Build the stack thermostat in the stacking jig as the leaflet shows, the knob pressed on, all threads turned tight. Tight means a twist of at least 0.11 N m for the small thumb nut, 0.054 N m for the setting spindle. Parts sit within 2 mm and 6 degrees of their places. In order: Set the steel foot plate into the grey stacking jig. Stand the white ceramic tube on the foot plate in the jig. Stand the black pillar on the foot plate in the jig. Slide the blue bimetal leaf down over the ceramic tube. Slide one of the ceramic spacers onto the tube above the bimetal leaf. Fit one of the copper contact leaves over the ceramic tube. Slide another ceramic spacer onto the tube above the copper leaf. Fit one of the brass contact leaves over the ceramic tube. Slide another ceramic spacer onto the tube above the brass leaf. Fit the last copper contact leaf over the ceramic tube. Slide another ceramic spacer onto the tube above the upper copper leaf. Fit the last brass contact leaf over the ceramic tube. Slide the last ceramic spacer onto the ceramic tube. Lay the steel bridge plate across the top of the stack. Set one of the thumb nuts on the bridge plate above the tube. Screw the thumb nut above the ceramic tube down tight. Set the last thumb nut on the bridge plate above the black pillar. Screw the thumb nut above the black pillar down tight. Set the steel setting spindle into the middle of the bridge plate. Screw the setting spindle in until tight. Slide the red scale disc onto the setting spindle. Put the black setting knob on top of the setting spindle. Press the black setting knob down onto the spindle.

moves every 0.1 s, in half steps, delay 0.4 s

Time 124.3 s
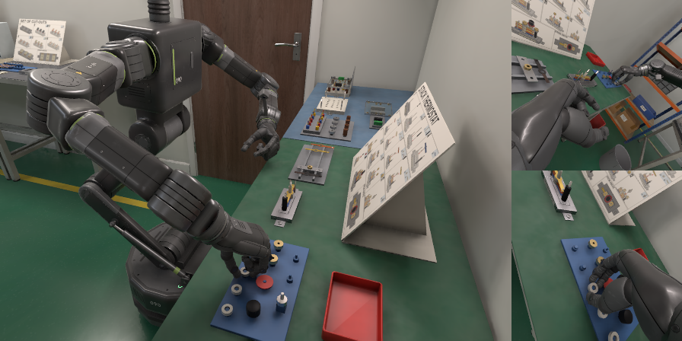C530 R495616356500600500593500538014t515531625i523561625m506560625r490540566l478539560e412545384 L496605459434521428426500568019t515477625i515429625m506456574r490460566l479461560e507594588

R499480502t500504499i500497499m500499500
R499472502t500505499m500498499r500500498l501500498
R499466502t500505499i499498499r500500497
R498464503l501500497
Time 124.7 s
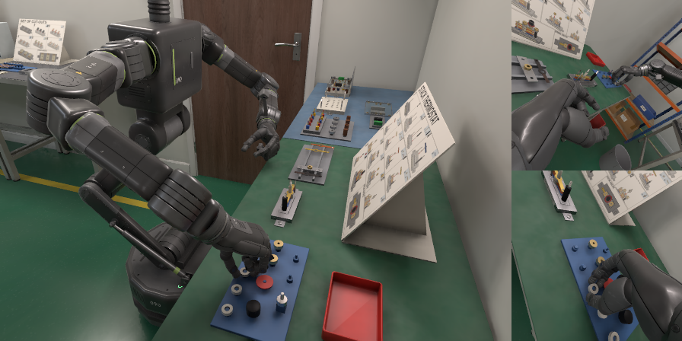C530 R495616356500600500592500538015t515530624i524558626m506561625r490540566l478539560e412545384 L496605459434521428426500568019t515477625i515429625m506456574r490460566l479461560e507594588

R498472503r499500497
R499484502t500501501i500496500m500497501r499500503l500500502
Rt500501501r500500504
Rt500502501i500496501m500496501r500500503
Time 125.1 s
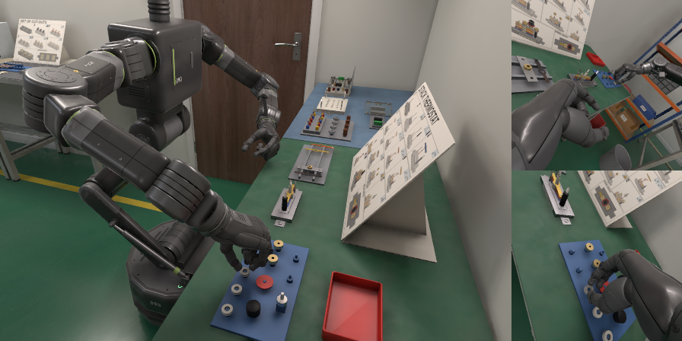C530 R495611356500600500592500538007t515535623i523555625m506559624r491540563l479539557e411544384 L496605458434521428426500568019t515477625i515429625m506456574r490460566l479461560e507594588

Rt500504500m500495500
R498496503t500498500i500506500m500503500
R498492503t499491500i500513500m500510500
R498488503t499489500i501516501m500512500
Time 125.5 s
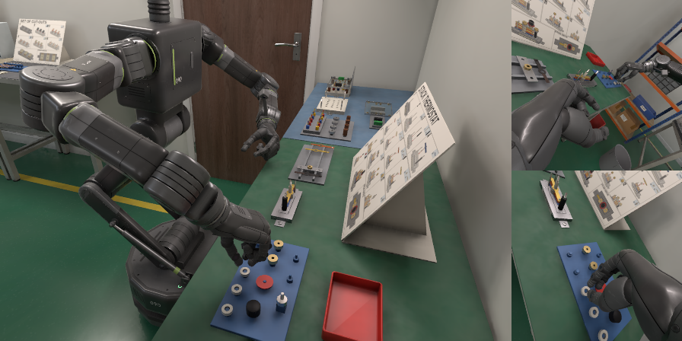C530 R495609355500600500593500538002t515536624i523552626m506556625r490540566l479539559e411543384 L496605459434521428426500568019t515477625i515429625m506456574r490460566l479461560e507594588

R500482503t500492500i500510500
R500478503
R500480503i500501499
R498484503501502498500
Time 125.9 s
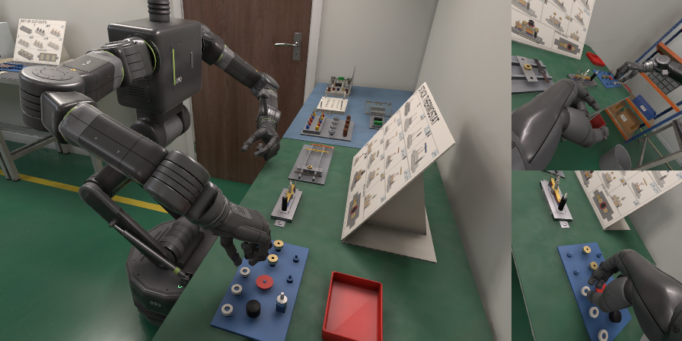C530 R495608356500600500592500538018t515530624i524563626m506563625r490540566l479539559e410543384 L496605459434521428426500568019t515477625i515429625m506456574r490460566l479461560e507594588

R498490503
hold
hold
hold
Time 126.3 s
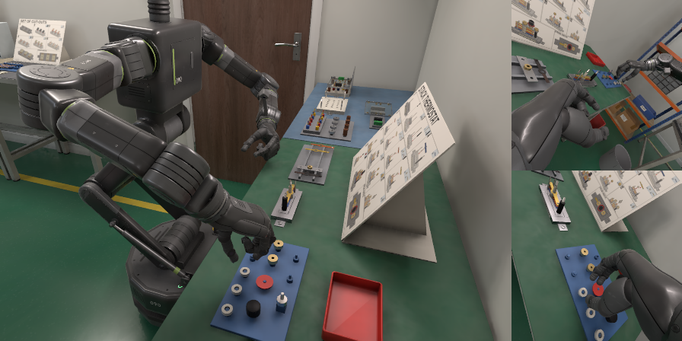C530 R495605356500600500593500538025t515527624i524567625m506566625r490540566l479539559e410543384 L496605459434521428426500568019t515477625i515429625m506456574r490460566l479461560e507594588

R500508503
R499520502
R499534502
R499538502e510502500
R499536502
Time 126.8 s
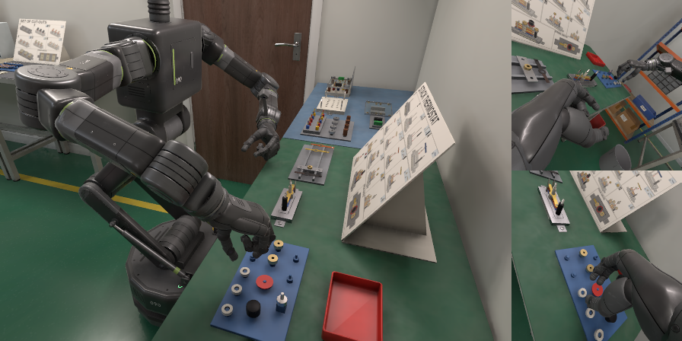C530 R495605356501600500593499537025t515527624i524567625m506566625r490540566l479539559e409543384 L496605459434521428426500568019t515477625i515429625m506456574r490460566l479461560e507594588

R499528502
R499520502
R499512502t500503500i500498500m500497500
R499506502t500505500i500496500m500495500
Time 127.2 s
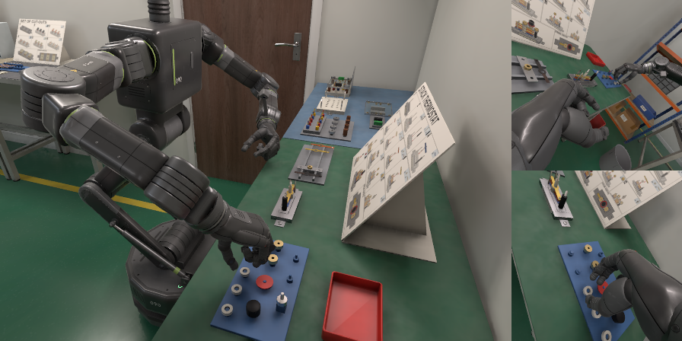C530 R495613356500600500593499537025t515527624i524567625m506566625r490540566l479539559e411544384 L496605458434521428426500568019t515477625i515429625m506456574r490460566l479461560e507594588

Rt500505500i500496500m500495500
Rt500504500i500495500m500495500
Rt500504500i500495500m500495500
Rt500504500i500495500m500495500
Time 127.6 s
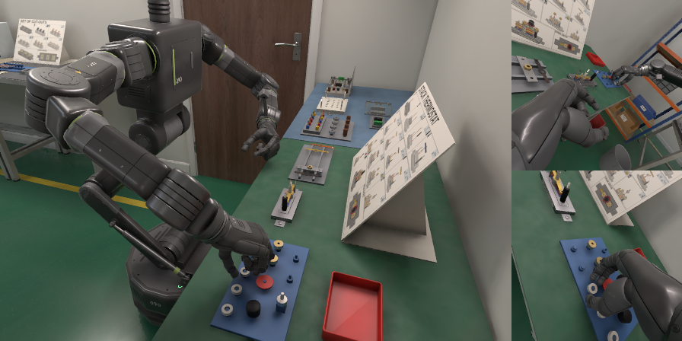C530 R495616355500600500593499537020t515529624i524565625m506564625r490540566l479539559e412545384 L496605459434521428426500568019t515477625i515429625m506456574r490460566l479461560e507594588

Rt500501500i500499500m500499500
Rt500506498i499498499m500498498r500500499l500500499
Rt500507498r500500497l500500497
R498492503t500508498i499496499m500496499
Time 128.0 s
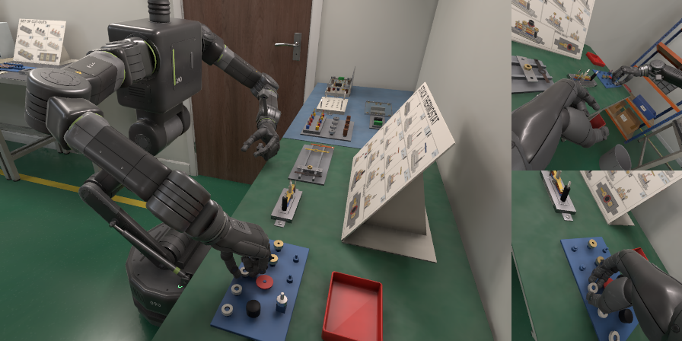C530 R495616355501600500593499537012t515532625i524560626m506559626r490540566l479539559e412545384 L496605459434521428426500568019t515477625i515429625m506456574r490460566l479461560e507594588

R498484503m500496499r500500497l501500497
R500474503t501506498r500500497
R500468503l500501498
R499466502
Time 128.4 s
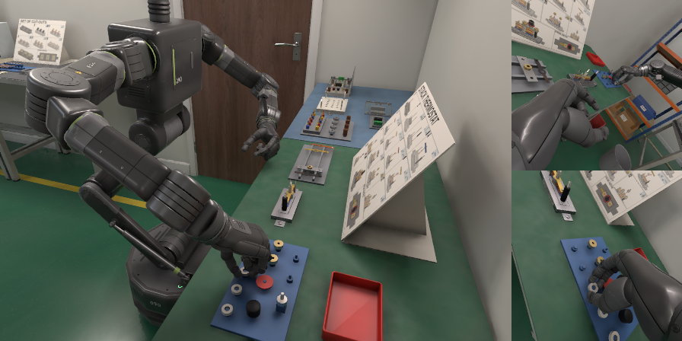C530 R495616355500600500593499537011t515533624i524560625m506559625r490540563l479539557e412545384 L496605458434521428426500568019t515477625i515429625m506456574r490460566l479461560e507594588

R499468502r500501499l500501499
R499478502499500502500
hold
Rr500501499
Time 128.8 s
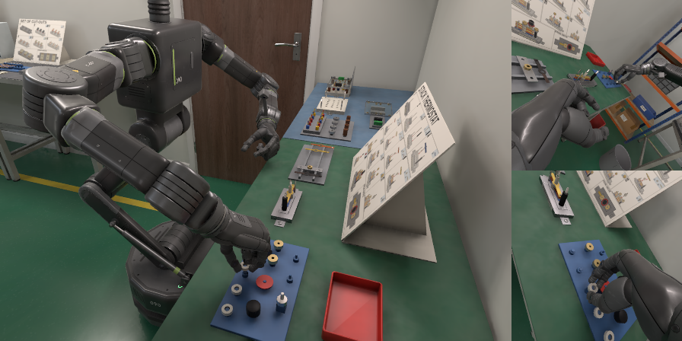C530 R495612356501600500593499537011t515533624i524560626m506558626r490540561l479540555e411544384 L496605459434521428426500568019t515477625i515429625m506456574r490460566l479461560e507594588

R498498503
hold
R500492510
R506484522501504498500
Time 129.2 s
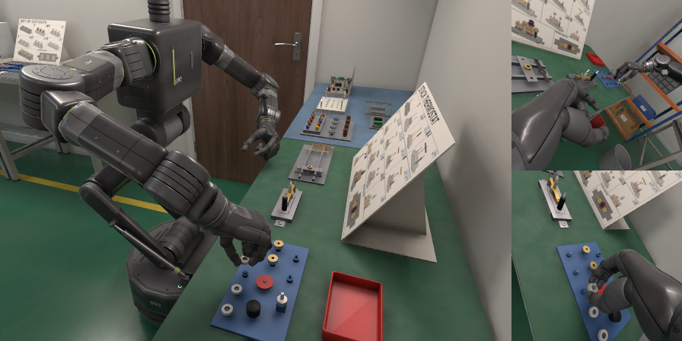C530 R495609355500600500593500537011t515533624i524560626m506558626r490541560l478541554e410543384 L496605459434521428426500568019t515477625i515429625m506456574r490460566l479461560e507594588

R518472547501512498500
R529456575500522497500
R540452605500530497500
R545460622501538498500e477488501
R549474627502542497500e499484502 Le500500497
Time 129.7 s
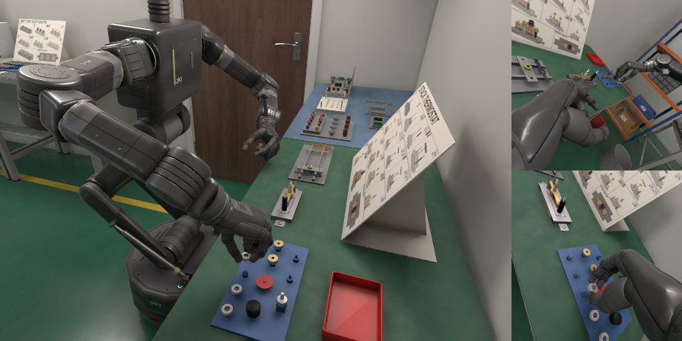C530 R495608358500600500593500536011t515533624i524560626m506558626r490541559l478541554e410543384 L496605458434521428426500568019t515477625i515429625m506456574r490460566l479461560e507594588

R551484628502544497500
R548490626502544497500e537488497
R550490630502544497500e559496501 Le497508498
R552490633502544497500
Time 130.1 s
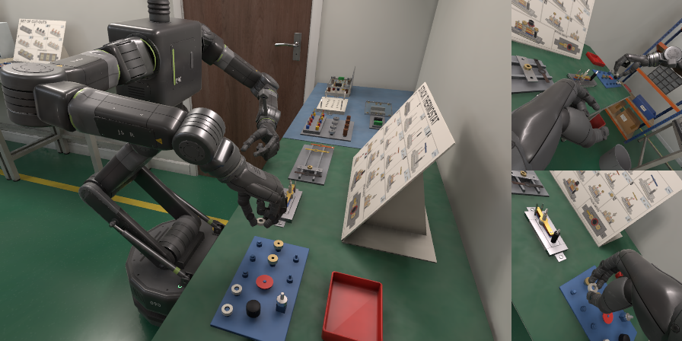C530 R505600380502600500599498512011t515533624i524560626m506558626r490541559l478541554e404540384 L495605459434521428426500568019t515477625i515429625m506456574r490460566l479461560e507593588

R550492625502538497500
R543498605502530497500
R527512572501520498500
R515526541501512498500
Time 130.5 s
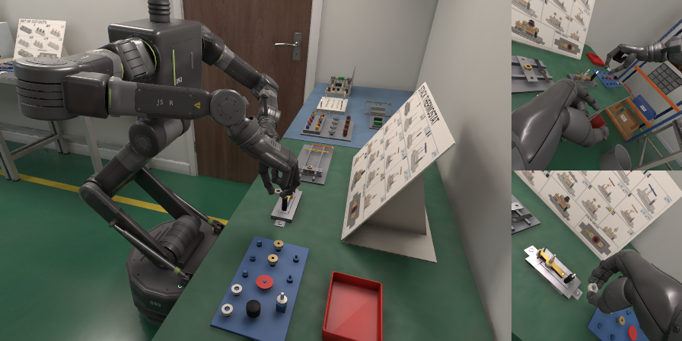C530 R514598404503600500599497485011t515533624i524560626m506558626r490541559l478541554e414538384 L496605459434521428426500568019t515477625i515429625m506456574r490460566l479461560e506595588

R504534518
R500532507
R498526503
R499520502
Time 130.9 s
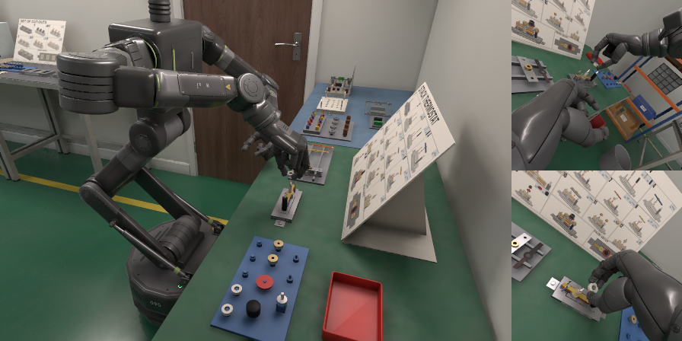C530 R521600419505600500595496470011t515533624i524560626m506558626r490541559l478541554e428537386 L496605459434521428426500568019t515477625i515429625m506456574r490460566l479461560e506595588

R499510502
hold
hold
R499498502499500502500
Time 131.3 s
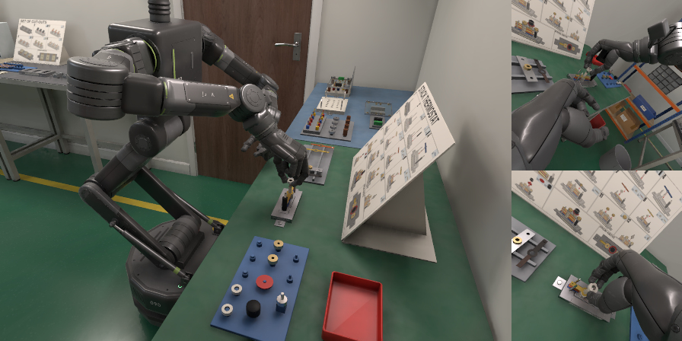C530 R521606420505600501595496469011t515533624i524560626m506558626r490541559l478541554e430540387 L496605458434521428426500568019t515477625i515429625m506456574r490460566l479461560e506595588

R499500504493500503500
R501502506486500505500
R500502507481500506500
R500500507481500506500e533488512
R501500506485500504500 Le503494500
